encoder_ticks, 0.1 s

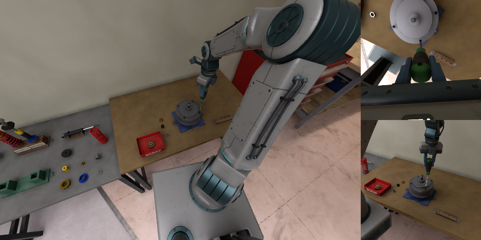R joints 51 23 46 114 -19 51 141, 489 -99 277, 1 2 -100, 68 -73 0, 31. Torso joints 596. Base. Head -12 55. Camera -6 135 796, 55 -12 -82, -22 -98 0
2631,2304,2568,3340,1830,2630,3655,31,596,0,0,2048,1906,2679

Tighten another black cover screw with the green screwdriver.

2702,2345,2668,3334,1770,2658,3353,22,596,0,0,2048,1907,2679
